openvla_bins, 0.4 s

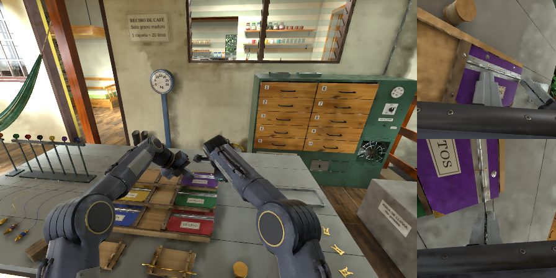R 70 160 785, 20 59 78, 10 -81 58, 2. L -75 152 784, 58 54 62, 76 -63 -17, 0. Camera 530, 0 -91 -41

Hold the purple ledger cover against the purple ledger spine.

122 128 129 128 128 129 36 128 128 128 128 128 128 0
